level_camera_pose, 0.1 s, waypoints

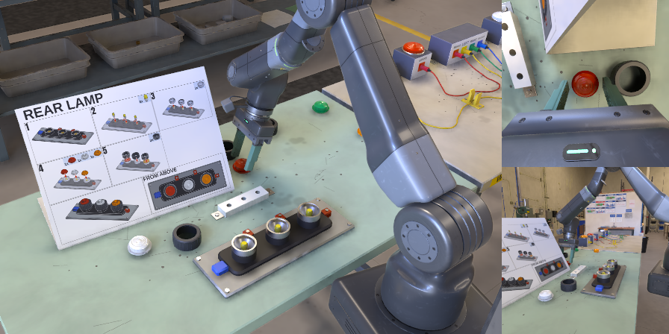R -2 808 1117, -26 95 -16, -51 0 86, 57. Base. Camera 1700, 1 60 80, 100 -2 0
R500702529474595484449500586057 B500500500

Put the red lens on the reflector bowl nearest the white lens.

R500703529474595484449500586057
